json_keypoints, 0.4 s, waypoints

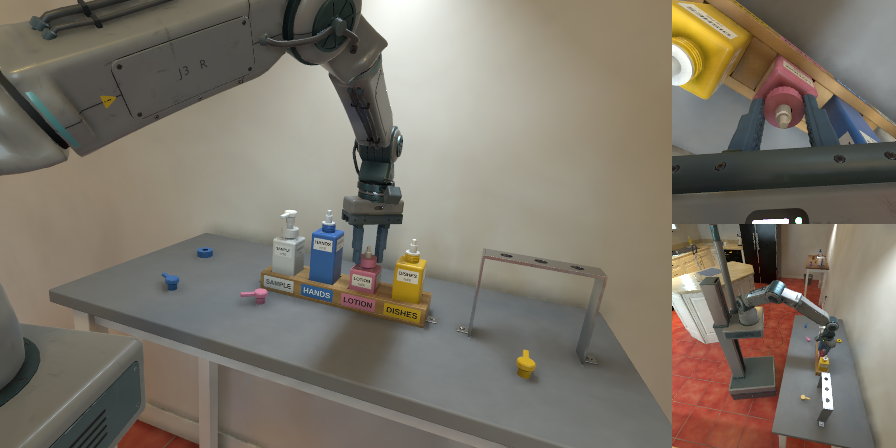R 580 -357 105, 0 0 -100, -42 91 0, 37. Base. Camera -173 -339 367, 96 7 -26, 9 -99 8
{"arm": {"points": [579.9, -357.0, 225.4, 592.1, -382.7, 105.4, 567.9, -331.0, 105.4]}, "base": [0.0, 0.0, 0.000]}

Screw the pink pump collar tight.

{"arm": {"points": [578.7, -355.8, 227.3, 593.7, -390.6, 106.9, 562.6, -319.1, 107.6]}}
